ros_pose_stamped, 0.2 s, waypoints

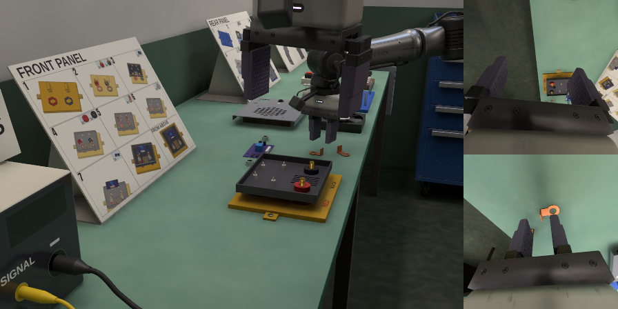R 444 -511 50, 0 0 -100, 84 -55 -1, 30. L 547 114 294, 1 -5 -100, 87 -49 4, 94. Camera 585 619 410, 6 -94 -34, -100 -7 0
right_pose: {position: {x: 0.4444, y: -0.5105, z: 0.0500}, orientation: {x: -0.880, y: -0.475, z: 0.001, w: 0.003}}
right_gripper: {position: 0.0297}
left_pose: {position: {x: 0.5470, y: 0.1142, z: 0.2943}, orientation: {x: 0.863, y: 0.504, z: -0.007, w: 0.025}}
left_gripper: {position: 0.0940}

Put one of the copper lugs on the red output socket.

right_pose: {position: {x: 0.4450, y: -0.5111, z: 0.0504}, orientation: {x: -0.880, y: -0.474, z: 0.001, w: 0.001}}
left_pose: {position: {x: 0.5471, y: 0.1137, z: 0.2943}, orientation: {x: 0.860, y: 0.509, z: -0.007, w: 0.025}}
